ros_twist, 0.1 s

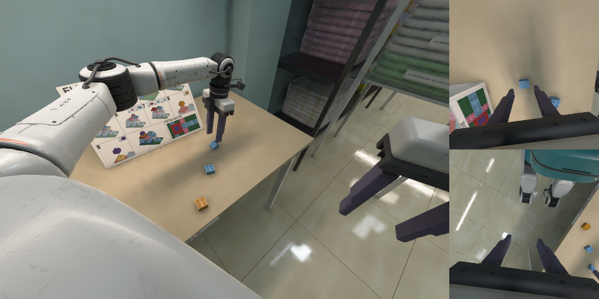R 349 -120 233, 0 0 -100, 0 100 0, 70. L 548 326 65, -16 6 -99, -39 -92 0, 54. Base. Head 30 47. Camera 139 40 504, 60 34 -73, 50 -87 0

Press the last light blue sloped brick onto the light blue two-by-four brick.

right_twist: {linear: {x: 0.000, y: 0.000, z: 0.000}, angular: {x: 0.00, y: 0.00, z: 0.00}}
right_gripper: {position: 0.070}
left_twist: {linear: {x: 0.007, y: 0.000, z: -0.100}, angular: {x: 0.00, y: -0.01, z: -0.03}}
left_gripper: {position: 0.046}
cmd_vel: {linear: {x: 0.000, y: 0.000}, angular: {z: 0.00}}
head: {pan: 0.00, tilt: 0.00}
